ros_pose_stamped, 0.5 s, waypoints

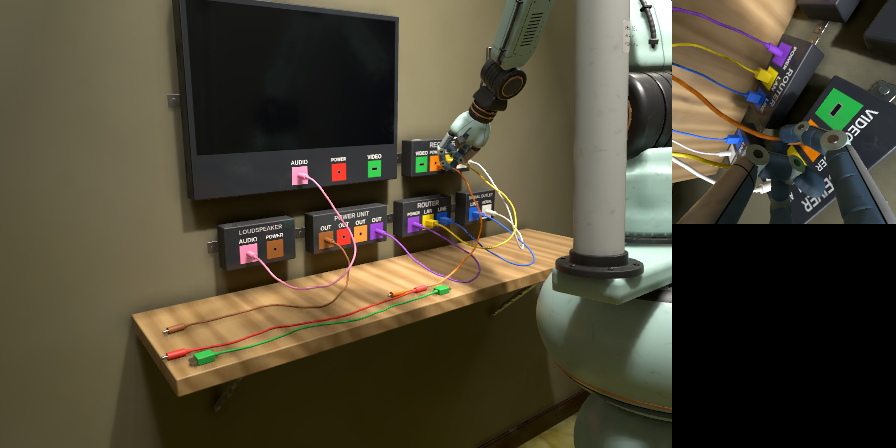R 512 -162 1035, 58 0 -81, 81 0 58, 14, tips 0 28 102, 8 -2 141, -8 -2 141. Base. Camera -368 763 1171, 81 -54 -22, -56 -83 -1
pose: {position: {x: 0.5123, y: -0.1615, z: 1.0353}, orientation: {x: 0.675, y: 0.671, z: 0.216, w: 0.218}}
gripper: {position: 0.0139}
thumb: {thumb_x: 0.0000, thumb_y: 0.0284, thumb_z: 0.1018}
index: {index_x: 0.0082, index_y: -0.0019, index_z: 0.1410}
middle: {middle_x: -0.0078, middle_y: -0.0018, middle_z: 0.1411}
base: {forward: 0.0000, left: 0.0000, turn_left: 0.000}

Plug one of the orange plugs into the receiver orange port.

pose: {position: {x: 0.5146, y: -0.1613, z: 1.0405}, orientation: {x: 0.675, y: 0.671, z: 0.216, w: 0.218}}
gripper: {position: 0.0160}
thumb: {thumb_x: 0.0000, thumb_y: 0.0286, thumb_z: 0.1020}
index: {index_x: -0.0092, index_y: -0.0026, index_z: 0.1312}
middle: {middle_x: 0.0102, middle_y: -0.0035, middle_z: 0.1301}
base: {forward: -0.0001, left: 0.0000, turn_left: 0.000}
